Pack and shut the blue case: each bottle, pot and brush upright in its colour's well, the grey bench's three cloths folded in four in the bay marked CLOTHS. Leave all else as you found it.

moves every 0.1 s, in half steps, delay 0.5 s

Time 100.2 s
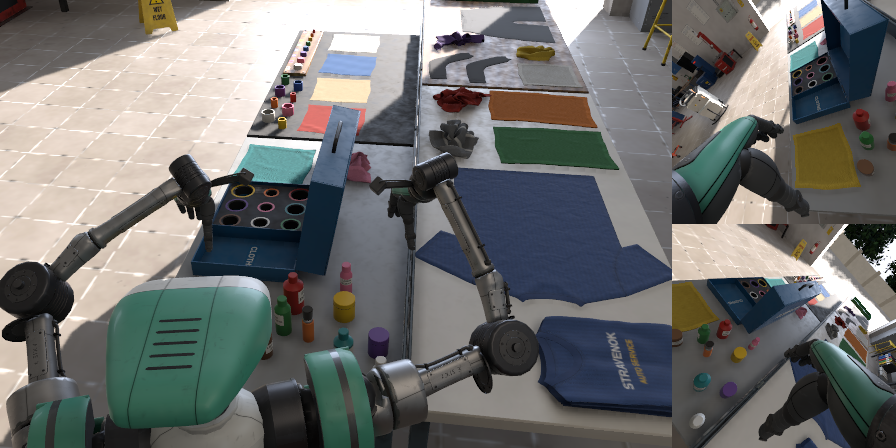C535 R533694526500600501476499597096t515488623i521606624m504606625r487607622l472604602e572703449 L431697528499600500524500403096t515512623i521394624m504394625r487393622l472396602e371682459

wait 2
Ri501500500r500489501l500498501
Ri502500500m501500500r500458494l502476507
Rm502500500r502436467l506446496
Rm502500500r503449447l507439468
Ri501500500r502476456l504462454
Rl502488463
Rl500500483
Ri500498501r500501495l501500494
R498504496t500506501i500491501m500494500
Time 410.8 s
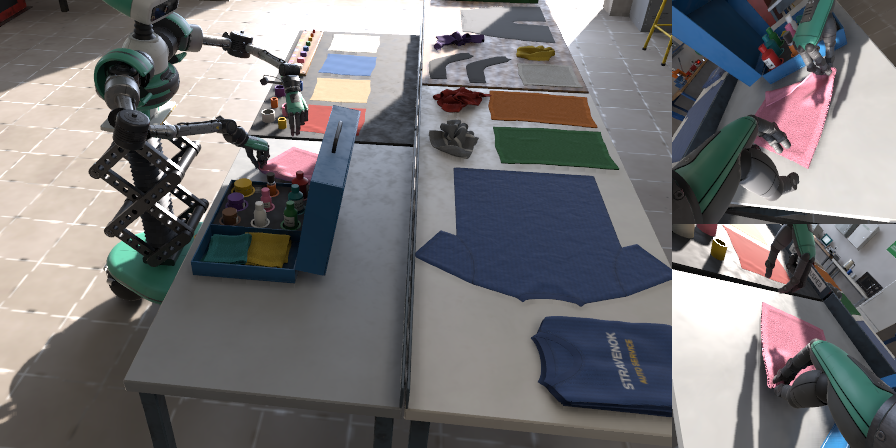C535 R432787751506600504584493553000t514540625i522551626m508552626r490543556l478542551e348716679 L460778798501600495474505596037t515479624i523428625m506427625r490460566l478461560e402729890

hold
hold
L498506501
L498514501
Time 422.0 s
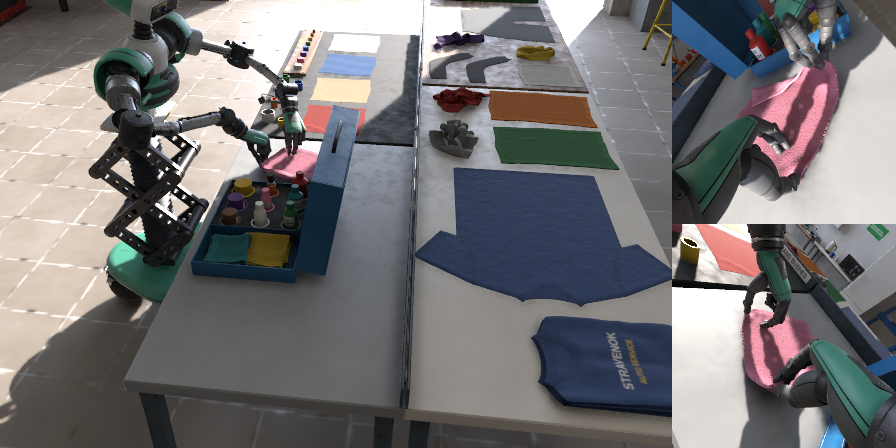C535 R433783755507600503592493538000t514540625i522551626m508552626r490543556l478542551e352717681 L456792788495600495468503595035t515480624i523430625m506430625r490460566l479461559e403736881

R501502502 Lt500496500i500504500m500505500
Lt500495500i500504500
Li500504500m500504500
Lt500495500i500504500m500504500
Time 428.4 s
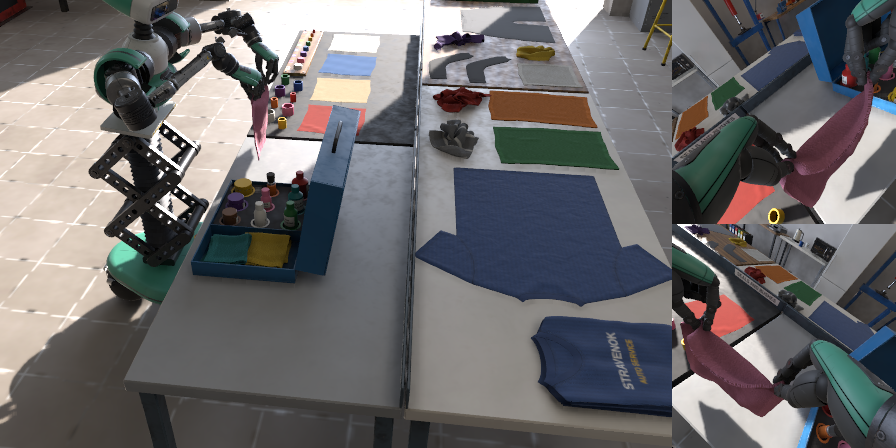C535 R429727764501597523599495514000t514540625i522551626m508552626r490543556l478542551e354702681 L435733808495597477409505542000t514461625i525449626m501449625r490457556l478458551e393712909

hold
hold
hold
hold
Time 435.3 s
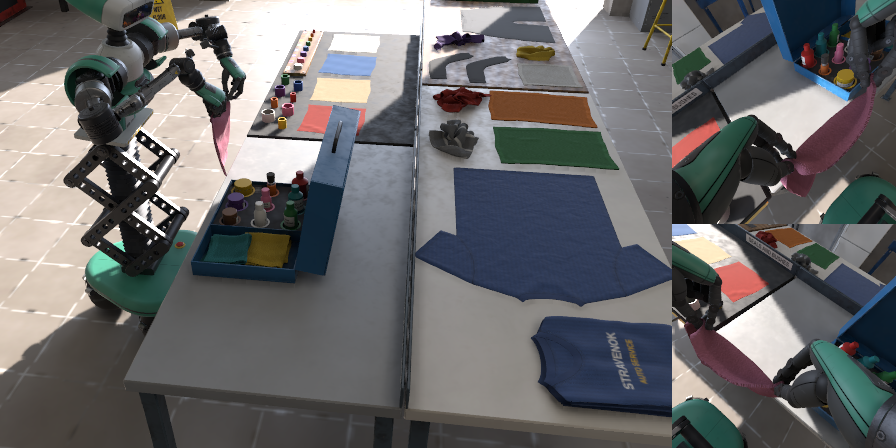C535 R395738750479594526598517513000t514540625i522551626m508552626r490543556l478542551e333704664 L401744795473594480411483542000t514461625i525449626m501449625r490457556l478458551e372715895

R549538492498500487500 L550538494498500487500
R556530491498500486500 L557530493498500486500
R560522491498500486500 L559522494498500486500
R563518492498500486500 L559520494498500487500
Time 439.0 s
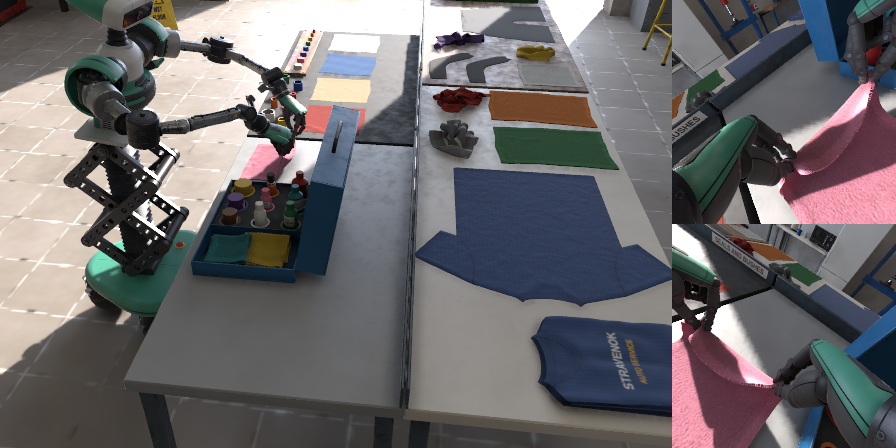C535 R453769743502597523599495514000t514540625i522551626m508552626r490543556l478542551e357717680 L460775787495597478410505542000t514461625i525449626m501449625r490457556l478458551e385728873

R465512506496488502500 L469510504504514500500
R466512507496488500500 L470510503506512499500
R471512505496490500500 L475510503504510500500
R479508503496494500500 L483506501503508501500
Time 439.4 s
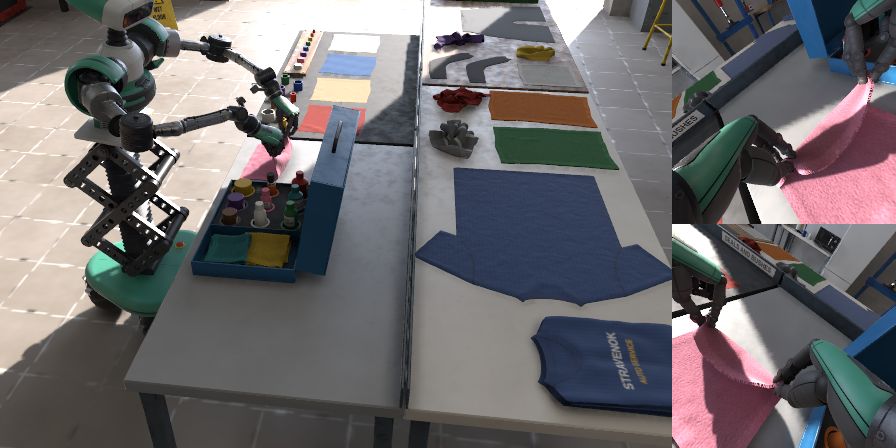C535 R445771744501598521598495517000t514540625i522551626m508552626r490543556l478542551e353717676 L453776788495598480411505546000t514461625i525449626m501449625r490457556l478458551e383728877

R488506503498496501500 L491502500
hold
hold
R500498500
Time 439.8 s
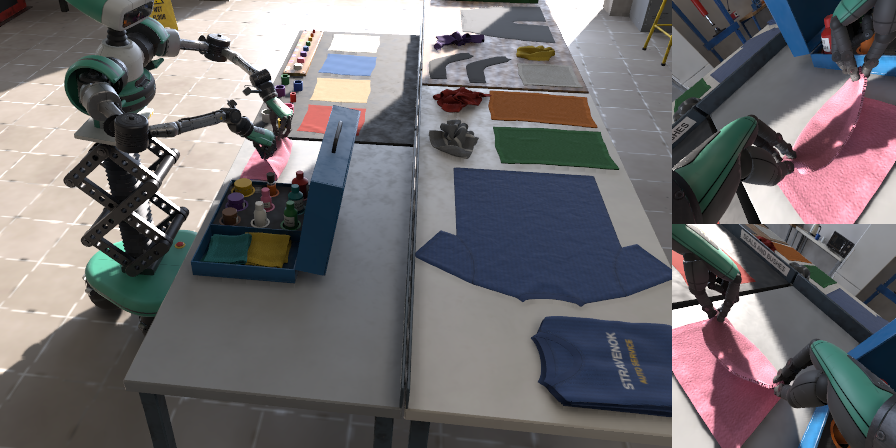C535 R437774745499599517597496526000t514540625i522551626m508552626r490543556l478542551e350717674 L446779789494599484416504554000t514461625i525449626m501449625r490457556l478458551e381729880

hold
hold
hold
R500498500
hold
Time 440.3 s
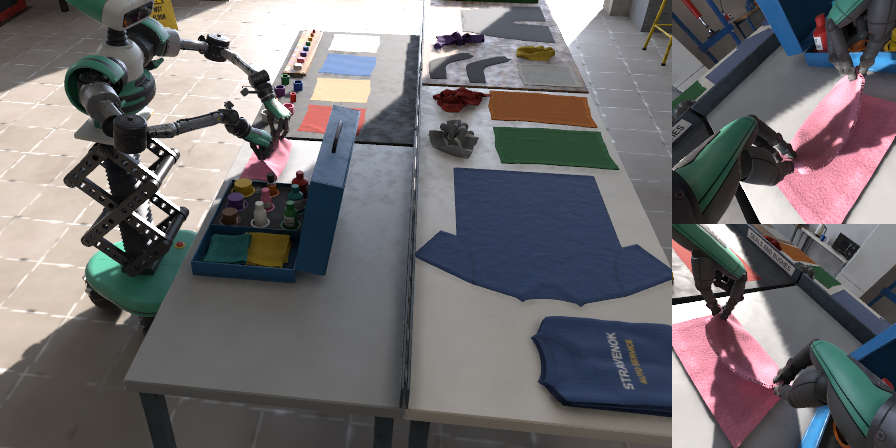C535 R435775746499599516596497528000t514540625i522551626m508552626r490543556l478542551e349717673 L445780789493599485417503556000t514461625i525449626m501449625r490457556l478458551e380729881

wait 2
R492502502497496499500 L494502501501502497500
R484506503497494499500 L487504502503506496500
R475510503496492497500 L483504501505510497500
R472512502495488498500 L479504503505510497500
R471512505495488498500 L479506501505512496500
R471512505495488498500 L477508502503512496500
R473514504496488500500 L479510503504512498500
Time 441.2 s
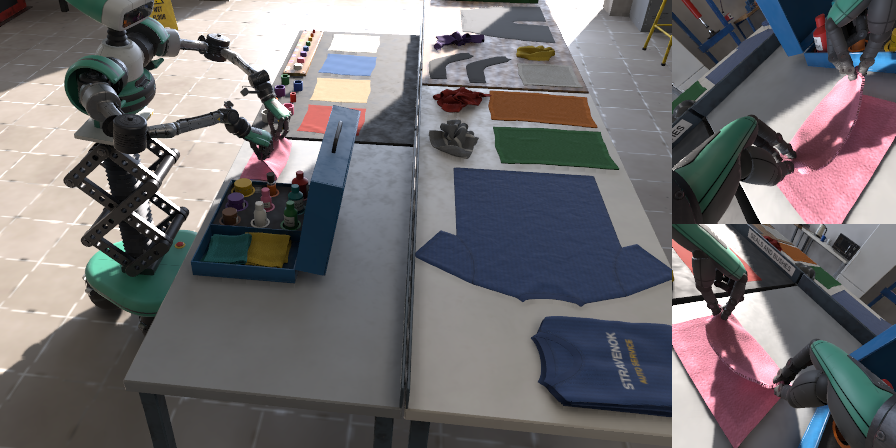C535 R435775746499599515596497529000t514540625i522551626m508552626r490543556l478542551e349717673 L444780789494599485418504557000t514461625i525449626m501449625r490457556l478458551e380729881

R475516503497488499500 L479510503505512497500
R476518505496488497500 L480512500505512496500
R476520505496488497500 L480514500503512496500
R479520503497490499500 L487514500502510499500
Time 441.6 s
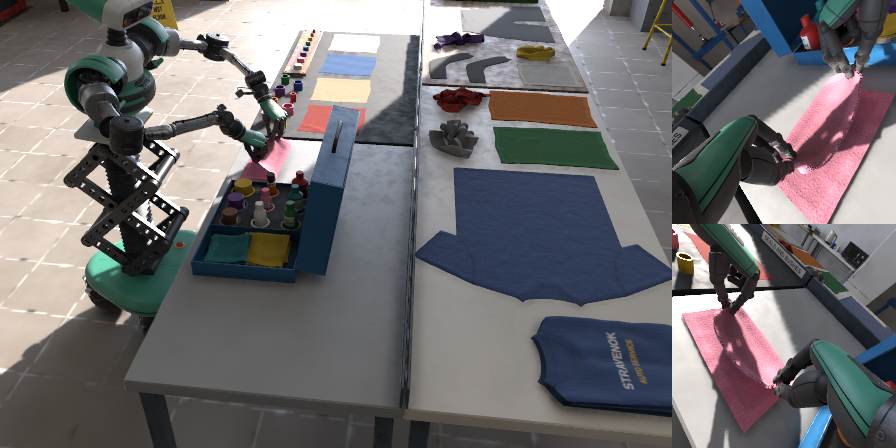C535 R429778746499599512593496536000t514540625i522551626m508552626r490543556l478542551e347717672 L440781789496599489422504563000t514461625i525449626m501449625r490457556l478458551e379729883

R483520501497490499500 L494512501502508499500
R490520502497494499500 L498510501
R498518501 L501512502
R503516501 L503512501e503498496
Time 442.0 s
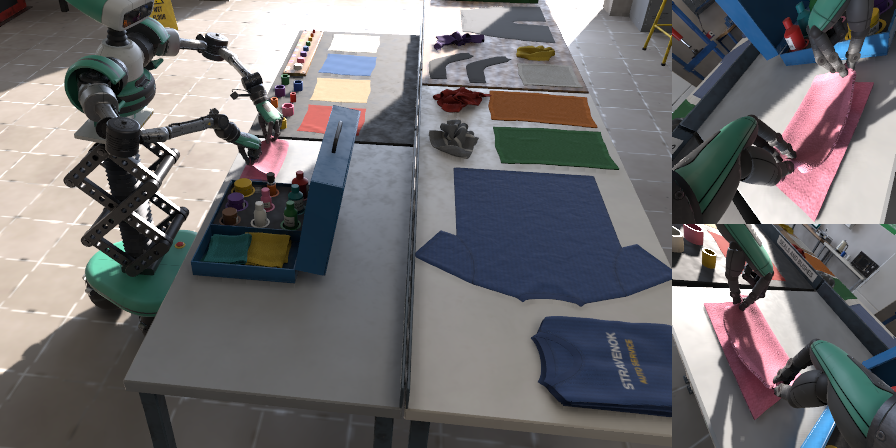C535 R424781747500600509590496544000t514540625i522551626m508552626r490543556l478542551e344718670 L436783790497600492428504570000t515461625i525449626m501449625r490457556l478458551e378729884

R504514500 L504512498
R505514497 L505510497
R505514497 L504510500
hold
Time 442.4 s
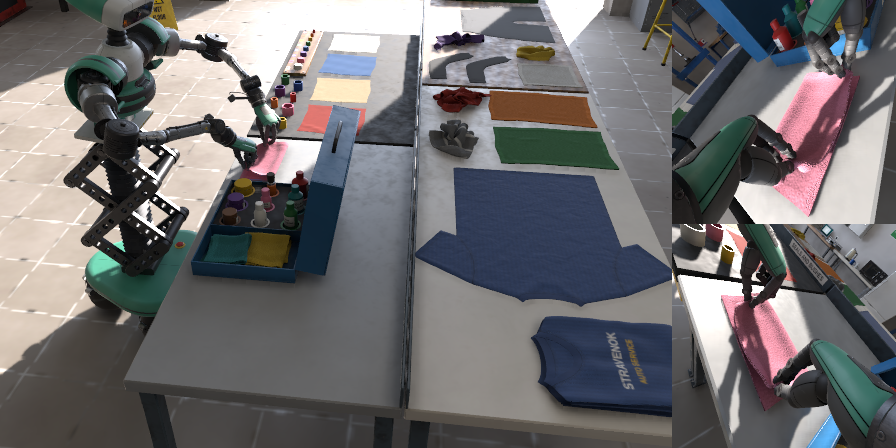C535 R420786748500600507586497550000t514540625i522551626m508552626r490543556l478542551e343720670 L434786790498600494433503574000t515461625i525449626m501450625r490457556l478458551e377730885

hold
hold
Rt504524490i499489495m498491494r500500501l500500501 L498500501t503477490i496509496m504509495r500500501
R497500499t502502498i502508501m499508499r500500503l501499503 L497500504t501498498i500491501m504493500r500501502l500501501
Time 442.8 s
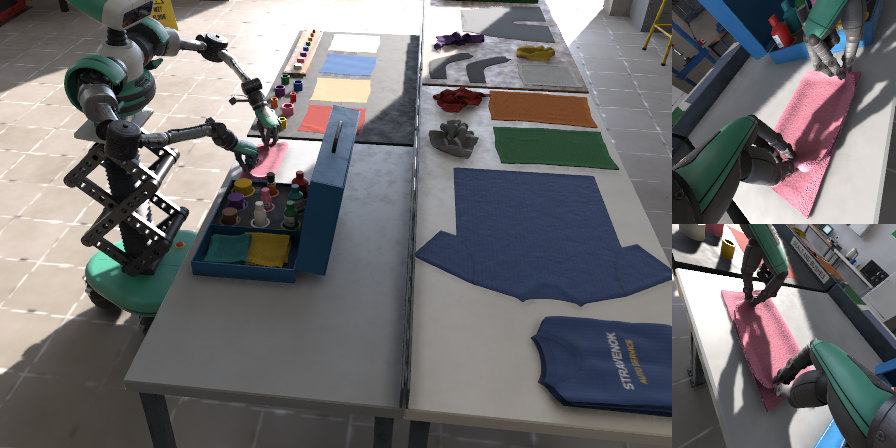C535 R421789748500600506586497550000t514540625i522551626m508552626r490543556l478542551e344721671 L435789790498600494433503574000t515461625i525449626m501450625r490457556l478458551e377730884

R496500497t501476500i502528501m500527500r500498507l501498507 L497500504t500523500i502474501m502473501r500502505l500501504
Rt501469500i500534500m499531500r500498508l500498505 L495500504t499533500i500466500m501466500r500502509l501502505
R497498499t500467500i499524499m499526500r500498506l500499503 L495498504t499533500i499475498m501470499r500502507
R496498500t500483499i499514498l500500502 L495498504t500517499i497487498m501486499l500501502
R496500497i499505499r500500502 L495500504t500505500r500500502l500500502
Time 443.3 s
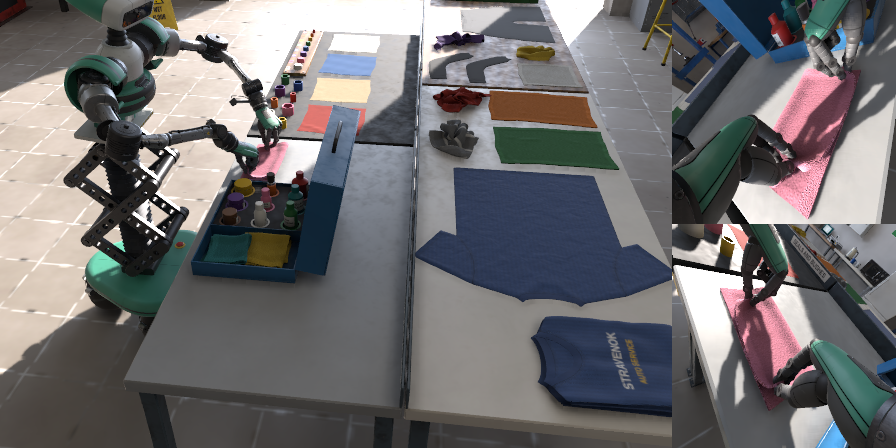C535 R422790747500600507586497550000t514540625i523551626m507552626r490543556l478542551e344721671 L435789790498600494432503574000t515461625i525448626m502449625r490457556l478458551e377730884

R496500497r500500501l500500502 L495500504i499499500l500500502
L495500504t500499500m500501500
R497498499 L495498504l500500502
R497500499 L495498504
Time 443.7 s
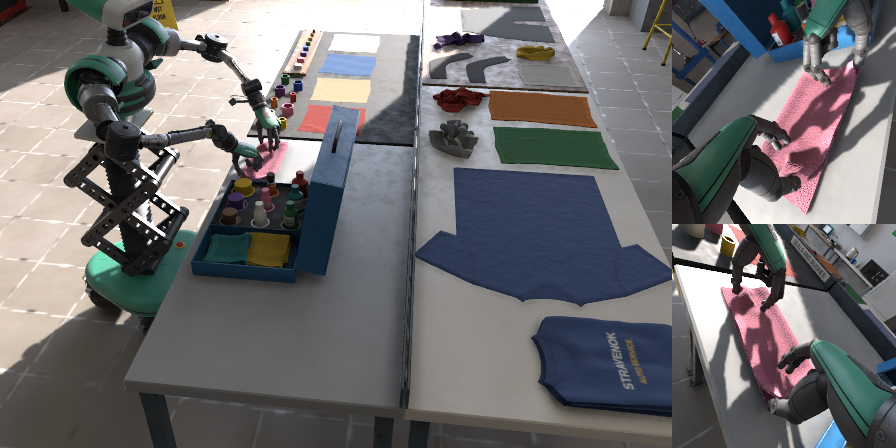C535 R421790747500600507586497550054t515513625i524582626m507583626r490541564l478539557e344721671 L434790791498600494433503574057t515489625i525416627m506417626r490460564l479460556e377730885

R497500499 L497500504
R497500499 L497500504
R496498497 L495500504
L495498504
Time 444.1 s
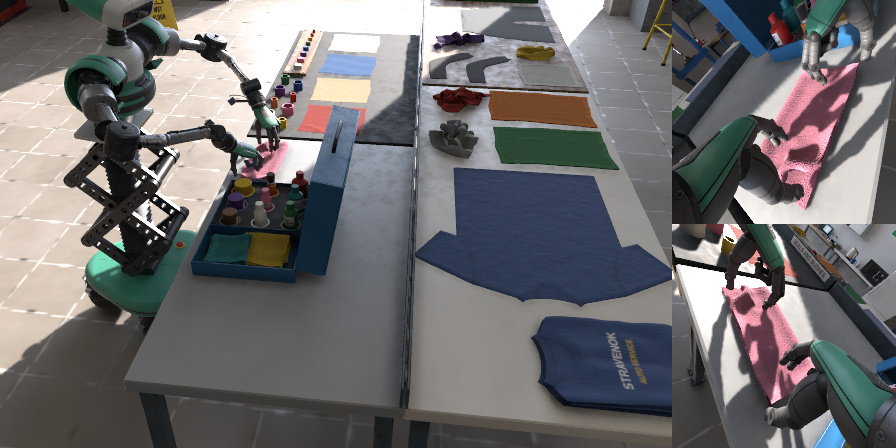C535 R420790747500600507586497550066t515506624i523587625m506587625r490540566l478539559e343721670 L434790792498600494433503574066t515494625i523413626m506413625r490460566l478460558e376730886

R497500499 L495498504
R497500499 L495498504
R496498497 L495500504
R497496499 L498496501
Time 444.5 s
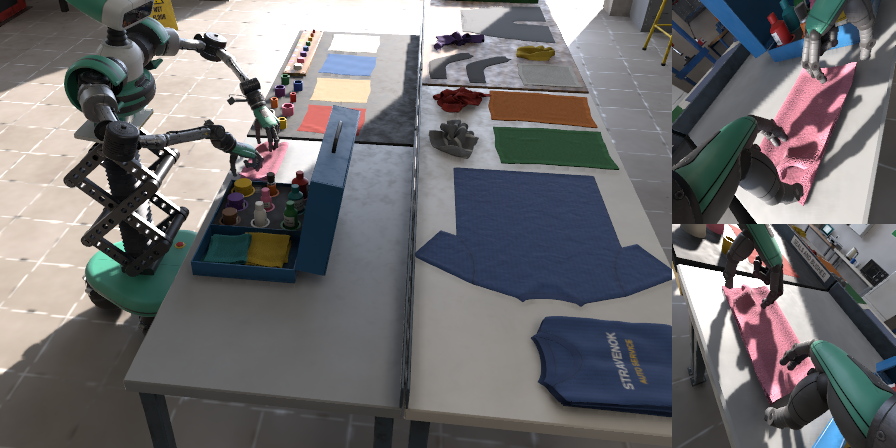C535 R420790746500600507586497550066t515506624i523587625m506587625r490540566l478539559e342721670 L433790793498600494433503574065t515493624i523413626m506413625r490460566l478460559e375730887

R498490501 L500490500
R500482500e501486497 L500482500
R500476500 L500476500
R498470501 L500468500
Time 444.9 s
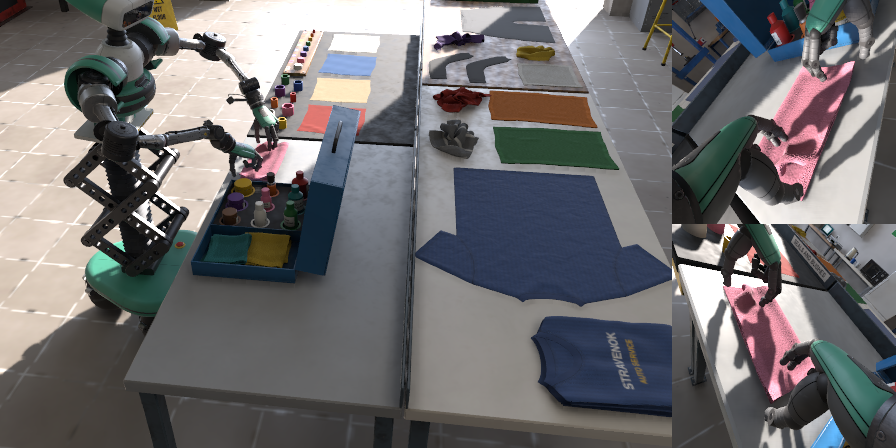C535 R419790746500600507586497550066t515506624i523587625m506587625r490540566l478539559e342721670 L432789794498600494433503574065t515493624i523413626m506413625r490460566l478460559e375730888

R500462500 L500462500
R500458500 L498460501
R500460500 L500460500
R500466500 L500466500
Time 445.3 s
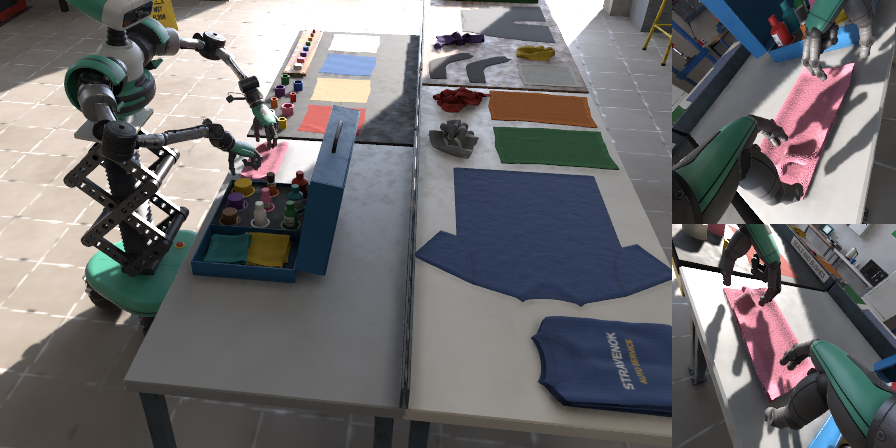C535 R419788746500600507586497550066t515506624i523587625m506587625r490540566l478539559e342720669 L432788794498600494433503574065t515493624i523413626m506413625r490460566l478460559e374729888

R500472500 L500474500
L500486500
R498496501500498500500
hold
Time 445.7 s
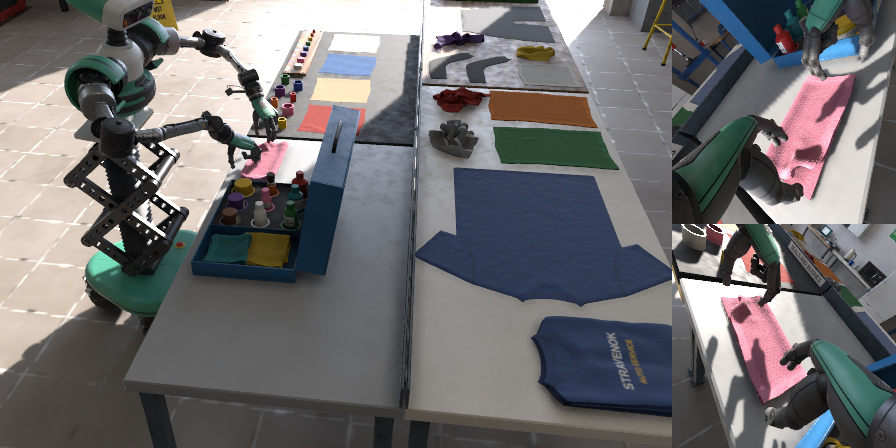C535 R419781746500600507586496550066t515506624i523587625m506587625r490540566l478539559e341717668 L432780794498600494432503574065t515493624i523413626m506413625r490460566l478460559e375727889

hold
R502500504499496498500 L503498496500504500500
R502500508499490498500 L507498492500508500500
R502500513497484499500 L514500487500516500500e514494487
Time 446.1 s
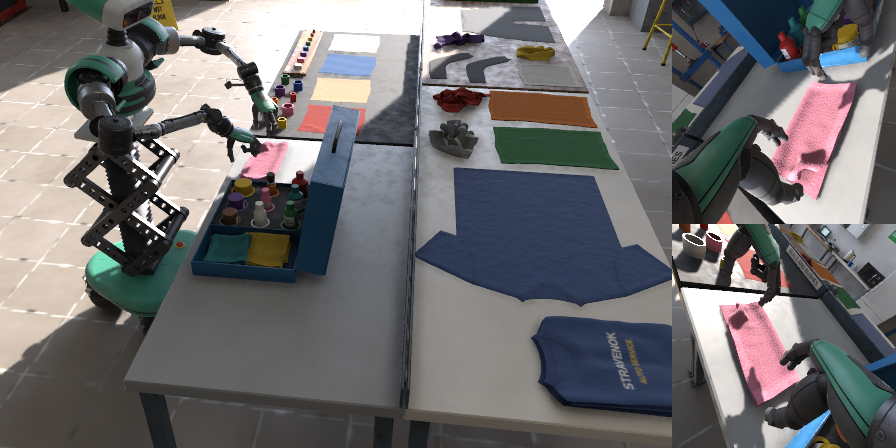C535 R419775746500600506586497550066t515506624i523587625m506587625r490540566l478539559e340715668 L432775794498600494432503574065t515493624i523413626m506413625r490460566l478460559e375725889

R503500516496478497500 L516500483498522501500
R505500520496474495500 L522500481499526503500
R506500522496470495500 L523500478499528503500
R506500522496468495500e522494514 L524500475498530501500
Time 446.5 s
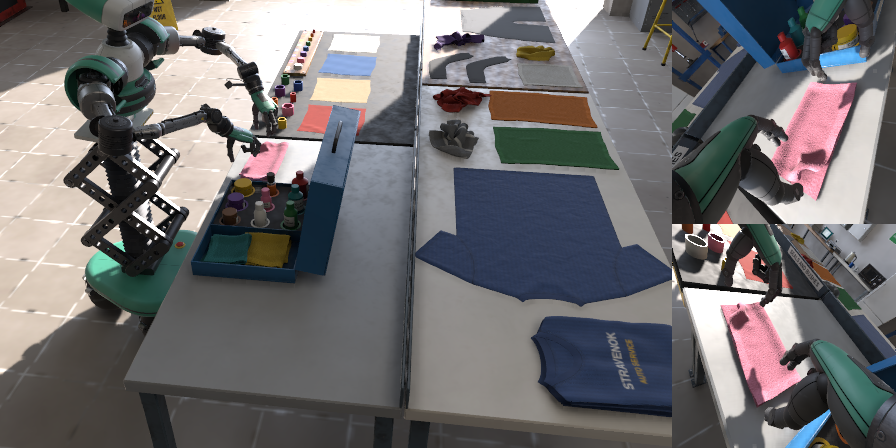C535 R419775746501600506585496552066t515506624i523587625m506587625r490540566l478539559e341715668 L432775794498600494433503574065t515493624i523413626m506413625r490460566l478460559e375725889

R505500524497468495500 L522500476498530501500
R504502522497468495500 L520502477498530501500
R502506523496468495500 L517506476499530503500
R505510529496470495500 L519510469499530503500
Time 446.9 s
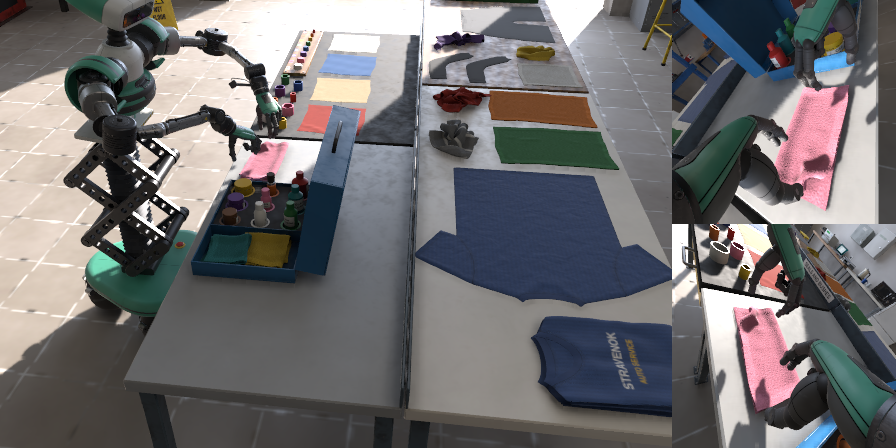C535 R420775750502600504576496564066t515506624i523587625m506587625r490540566l478539559e343716670 L436775791496600494445503584065t515493624i523413626m506413625r490460566l478460559e379725885

R506514532497470493500 L518516463498530501500
R508520536498470490500 L513524458498530501500
R509526538498470490500 L509526458500530500500
R509526538498472492500 L506524462500528500500
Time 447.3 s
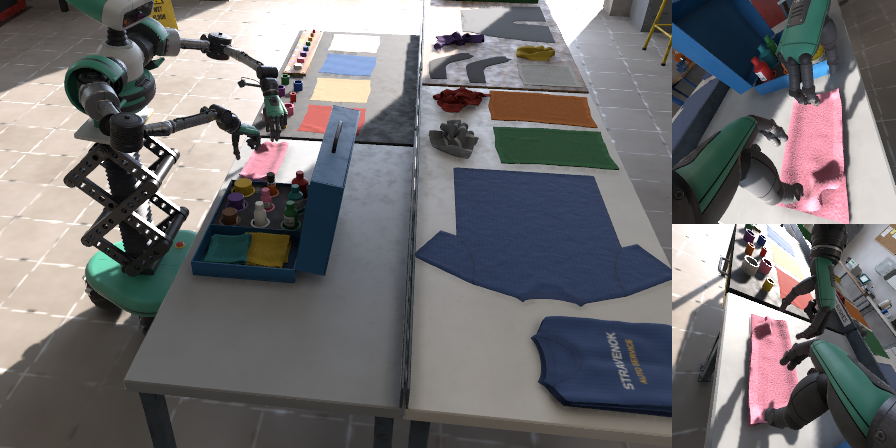C535 R421776754505600502559496581066t515506624i523587625m506587625r490540566l478539559e348715672 L440775785494600494465503594065t515493624i523413626m506413625r490460566l478460559e384726876

R507524534497474493500 L504522467500524500500
R506520526497480493500 L504520471500520500500
R504516522499484494500e515506517 L502516477500516500500
R501512517500486496500 L502512481500512500500
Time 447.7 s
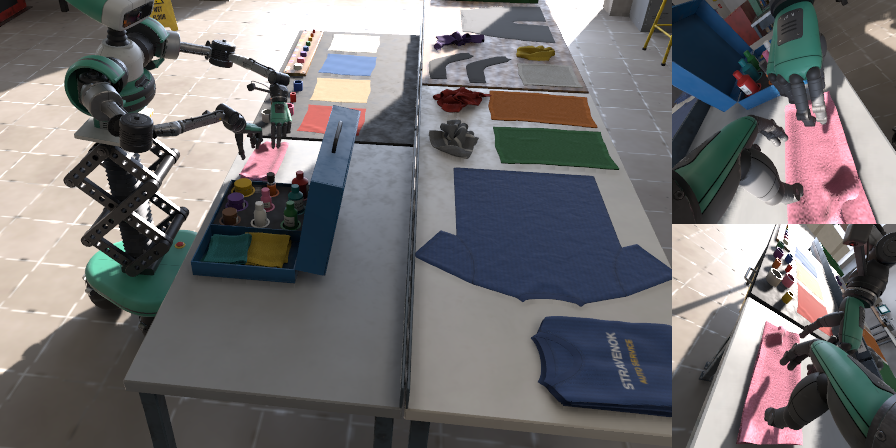C535 R423779761510600500539496592066t515506624i523587625m506587625r490540566l478539559e354718677 L444778778491599495487504599065t515493624i523413626m506413625r490460566l478460559e388729863

R502508513498490496500 L502508486500510500500
R502506508499494498500 L500504491500506500500
hold
hold
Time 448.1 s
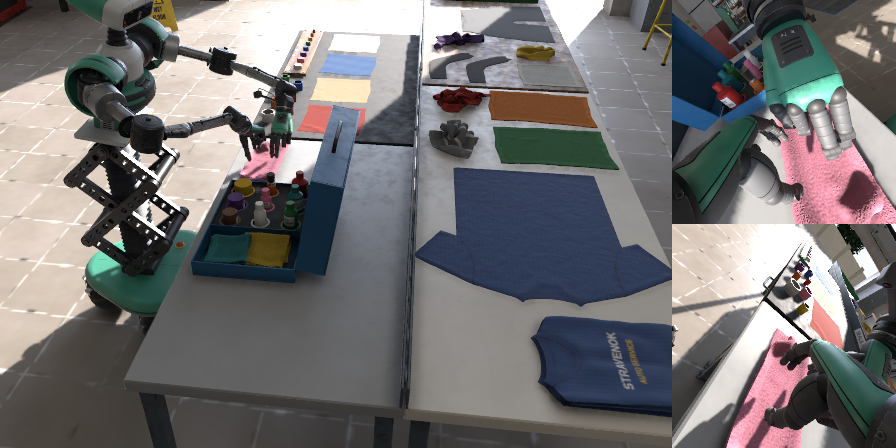C535 R425784768515599500520497598066t515506624i523587625m506587625r490540566l478539559e359722683 L445784770490599497505503600065t515493624i523413626m506413625r490460566l478460559e391731848

hold
R500506500 L500506500
R499512498 L500514500
R499518498 L500520500
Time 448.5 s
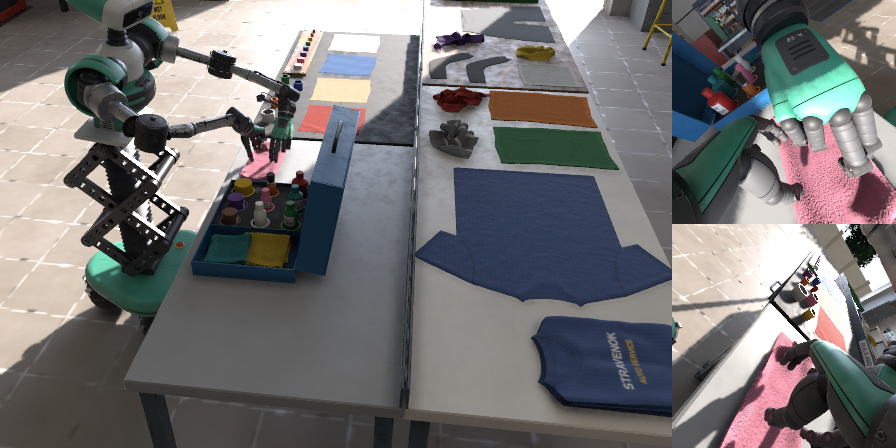C535 R425786771518598501513497599066t515506624i523587625m506587625r490540566l478539559e361723685 L445786767489599498513503599065t515493624i523413626m506413625r490460566l478460559e391731841

R500518500 L500520500
R498516501 L500516500
R500512500 L498512501
R500512500 L498512501
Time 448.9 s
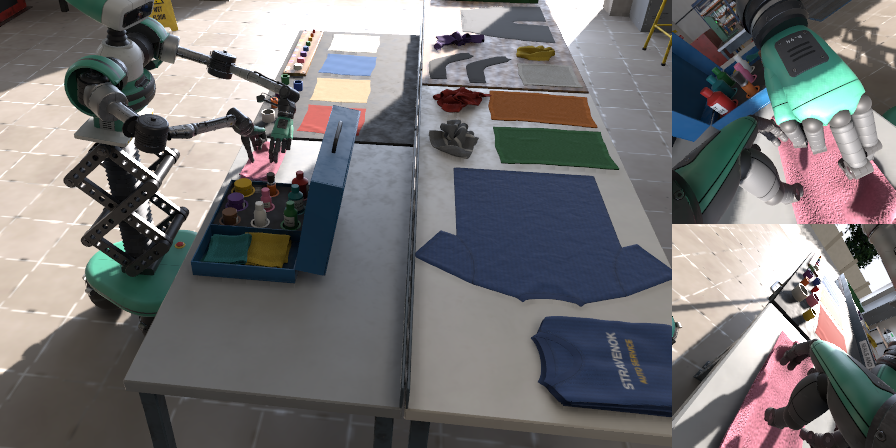C535 R425787771518598501512497599066t515506624i523587625m506587625r490540566l478539559e361723685 L445787767489599498513503599065t515493624i523413626m506413625r490460566l478460559e391731841

R500510500 L500512500
R500506500
Rt500501500
R500504500
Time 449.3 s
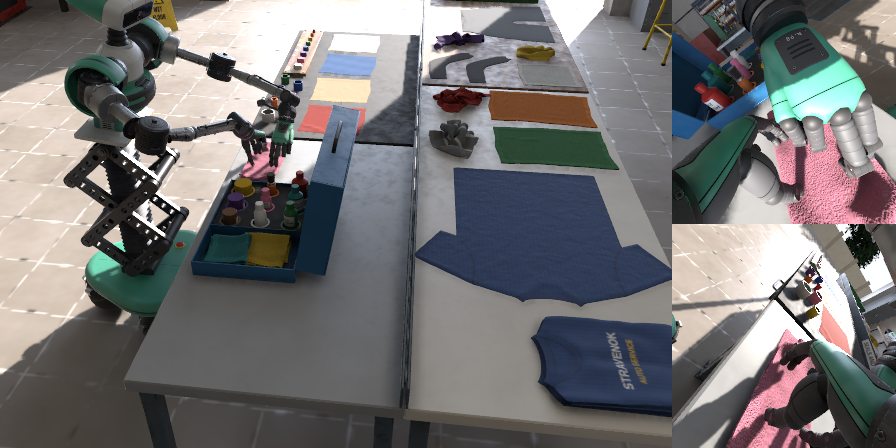C535 R425791771518598501512497599066t515506624i523587625m506587625r490540566l478539559e361725686 L446791767489599498513503599065t515493624i523413626m506413625r490460566l478460559e390732839

Ri501500500
Rt500504500i501497500m500497500 Lt500497500i501502499m500503500
Rt500506500i500495500m500495500 Lt500494500i500504500m500505500
Ri500495500 Li500505500
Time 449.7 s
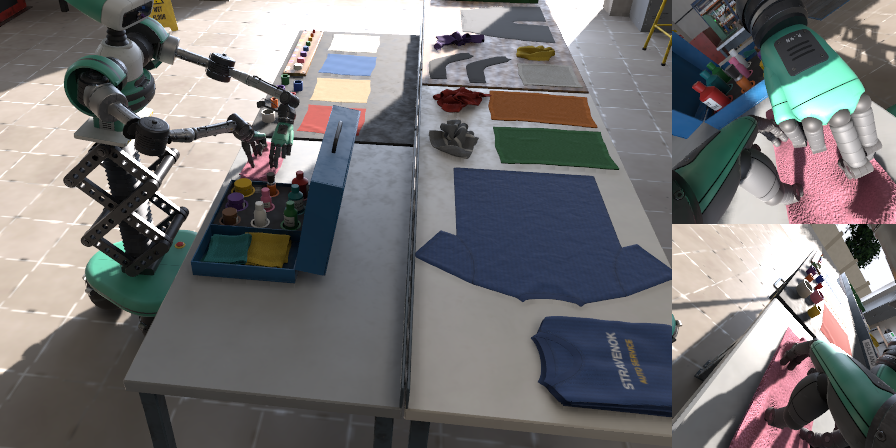C535 R425792771518598501512497599066t515506624i523587625m506587625r490540566l478539559e361726686 L445792767489599498513503599065t515493624i523413626m506414625r490460566l478460559e390733839

Rt500505500i500495500m500495500 Li500506500m500505500
Rt500505500i500495500m500495500 Lt500494500i500505500m500505500
Ri500495500m500495500 Li500505500
Rt501505500i500495500m500495500 Li500505500m500505500
Ri500495500m500495500 Lt499495500i500505500m500504500
Rt501504500i500495500m500495500 Li500505500m500504500
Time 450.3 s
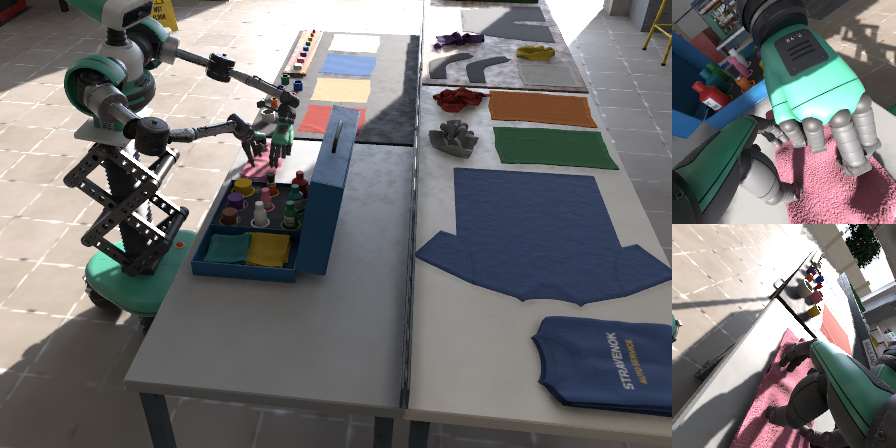C535 R425792771518598501512497599058t514510624i524583625m506583625r490540566l478539559e361726686 L445792767489599498513503599059t515491624i523417625m506417625r490460566l478460559e390733839

Rt501504500i500495500m500495500 Lt499495500i500505500m500504500
Rt500504500i500495500m500495500 Lt500495500i500505500m500504500
Rt500504500i500495500m500495500 Lt500495500i500505500m500504500
Rt500504500i500495500m500495500 Lt500495500i500505500m500504501
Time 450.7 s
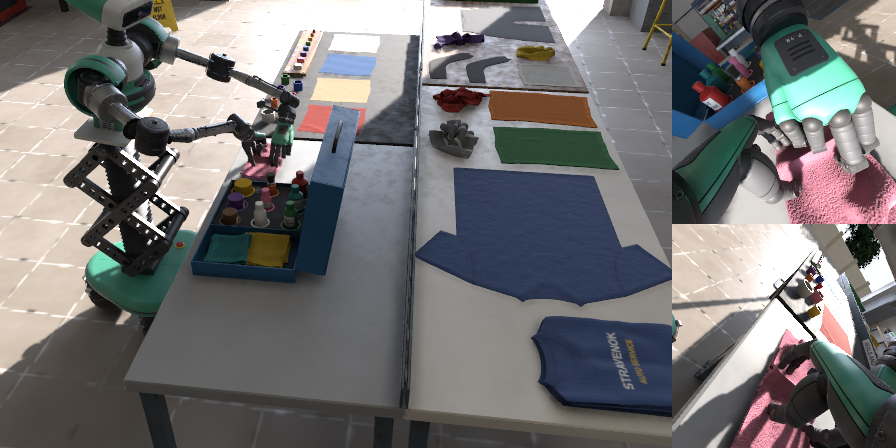C535 R425792771518598501512497599049t514514624i524578625m506577625r490540566l478539559e361726686 L445792767489599498513503599050t516488624i524423625m506423625r490460566l478460559e390733839

Rt501504500i500495500m500494500 Lt500495500i500505500m500504501
Rt501505500i500495500m500494500 Lt500495500i500505500m500504500
Ri500495500m500494500 Lt500495500i500506500m500505500
Rt501505500i500495500m500494500 Lt500495500i500506500m500505500
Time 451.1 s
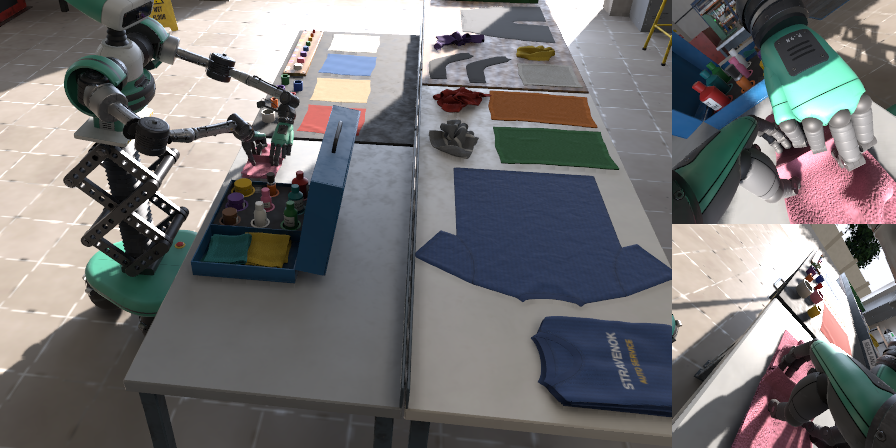C535 R425792771518598501512497599040t514518624i524573625m506571626r490540566l478539559e361726686 L445792767489599498513503599041t515484624i524429625m506428625r490460566l478460559e390733839

Rt500505500i500495500m500494500 Lt499495500i500506500m500504500
Rt500505500i500495500m500494499 Lt499495500i500506500m500505500
Rt500506500i500495500m500494499 Lt499495500i500507499m500504500
Rt501506500i500495500m500494499 Lt500494500i500507499m500504500
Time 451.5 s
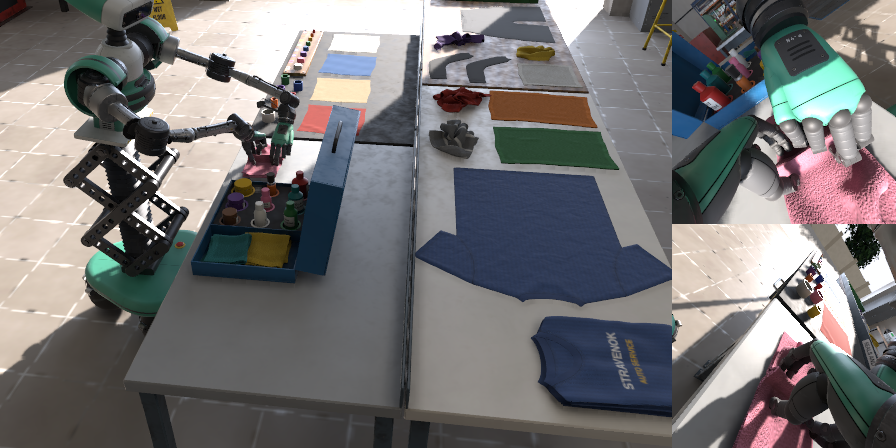C535 R425792771518598501512497599030t515521624i524568625m506565626r490540566l478539559e361726686 L445792767489599498513503599032t516480624i524434626m506432625r490460566l478460559e390733839

Rt501507500i500494500m500494500 Lt500494500i500507500m500504501
Rt501508500i500494500m500494500 Lt500494500m500504501
Rt501509499i500494499m500493499 Lt499493499i499507499m500505500
Rt500504499i500493499m500497498 Lt499492499i499508498m500506499
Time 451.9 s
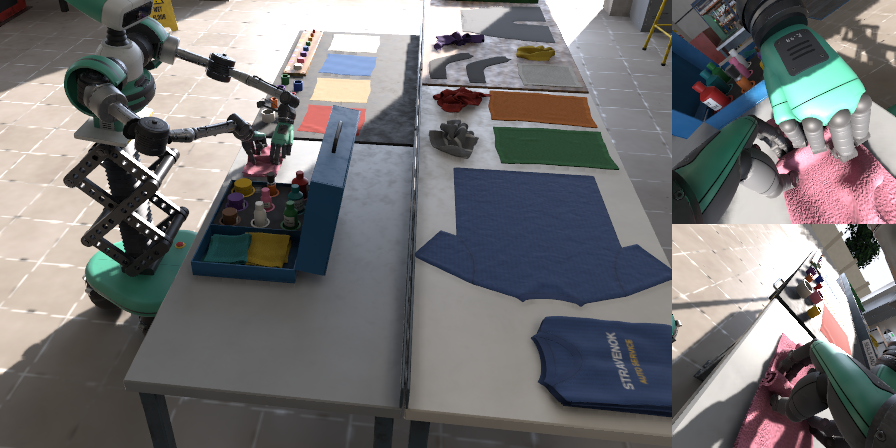C535 R425792771518598501512497599021t514525625i524562626m506558626r490540566l478539559e361726686 L445792767489599498513503599022t515476625i524440626m507438625r490460566l478460559e390733839

Ri500493499m500498498 Lt499496499m500506499
Li499505498m500506499
Rt501506499 Li499502499m499506499
Rt502516496i498495498m500493497r500500499 Lm499506499
